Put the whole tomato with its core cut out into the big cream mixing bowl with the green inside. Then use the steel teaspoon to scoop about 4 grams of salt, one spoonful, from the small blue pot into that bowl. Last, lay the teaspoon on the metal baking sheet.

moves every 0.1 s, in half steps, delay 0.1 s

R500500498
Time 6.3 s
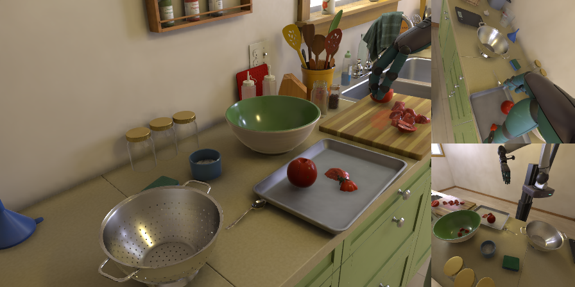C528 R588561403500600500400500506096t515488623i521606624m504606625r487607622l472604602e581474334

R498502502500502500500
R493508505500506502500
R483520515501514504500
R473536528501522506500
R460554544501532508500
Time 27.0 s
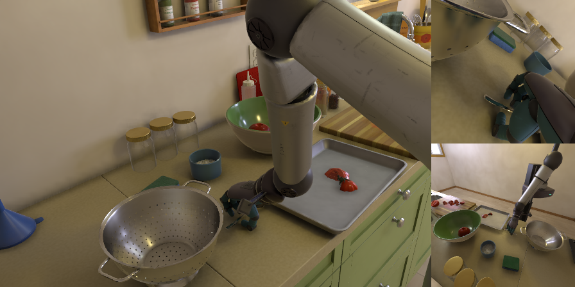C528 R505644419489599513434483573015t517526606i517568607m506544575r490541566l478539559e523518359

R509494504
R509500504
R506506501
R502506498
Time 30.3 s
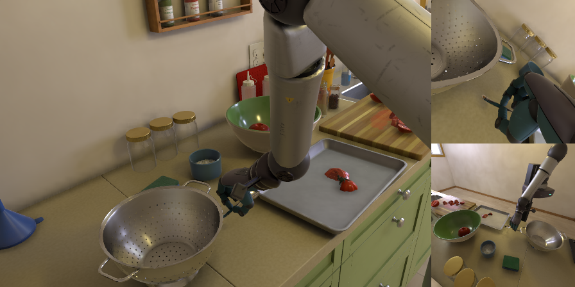C528 R503632416489599513433483573000t518536606i519552608m506543567r490541560l479541554e526507353

R500486498
hold
hold
hold
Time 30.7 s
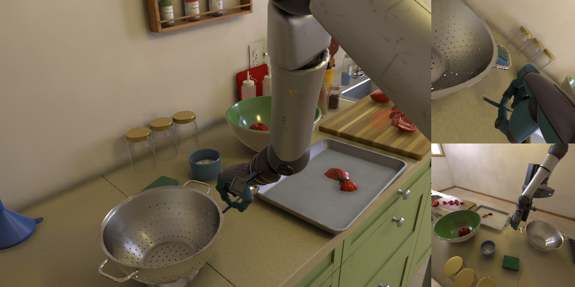C528 R502629416489599513433483573000t518536606i519552608m506543567r490541560l479541554e527505352

hold
hold
R502500500
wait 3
R505488495
R510474490
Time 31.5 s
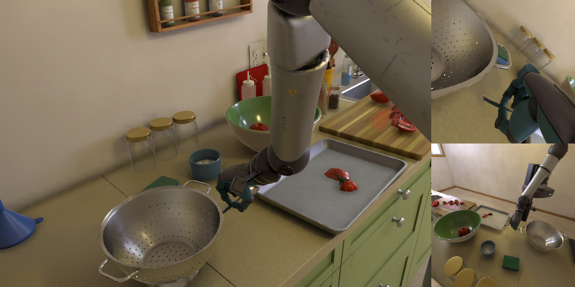C528 R502629416489599513433483573000t518536606i519552608m506543567r490541560l479541554e527505352

R513446484
R513422486e548434470
R499402508500502502500e564428473
R481400535499506504500e568440484
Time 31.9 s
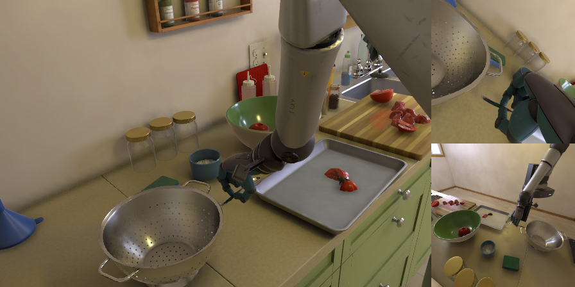C528 R504619414489599513434483573000t518536606i519552608m506543567r490541560l479541554e531498348

R457420569499510506500
R441448593499514508500
R430476607498518510500
R427494613498520512500
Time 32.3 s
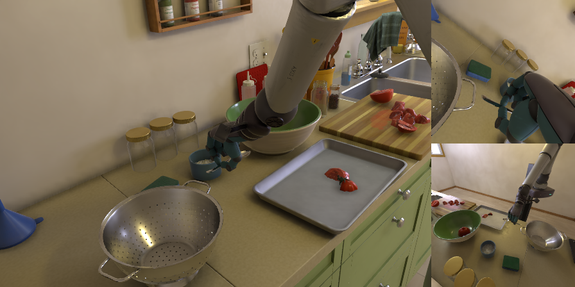C528 R496607427486598513439481577000t517536606i519552608m506543567r490541560l479541554e540491348

R425506612500520512500e495564572
R427514611500520512500
R428524609500520512500
R428528607500518512500
